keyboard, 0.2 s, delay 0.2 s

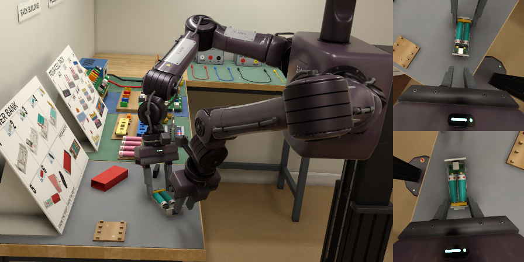R -58 610 1117, 15 95 -27, -88 0 -48, 46. L 11 581 986, -21 90 37, 86 -1 51, 24. Base. Camera 639, 3 36 93, 100 -7 0

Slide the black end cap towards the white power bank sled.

R> a2 r9 w14 i1 e4 x18
